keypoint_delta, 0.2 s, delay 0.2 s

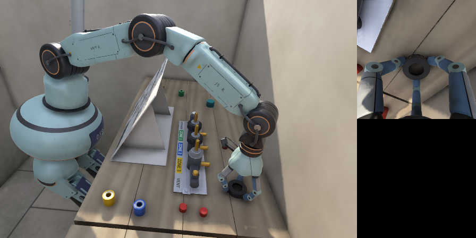R 223 505 432, 0 100 0, 100 0 8, 54, tips 0 -35 146, 30 17 146, -30 17 146. Base. Camera 521, 4 53 85, 100 -8 0

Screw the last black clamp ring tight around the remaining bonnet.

R491474507518499492481499508t500520494i476487490m524487489
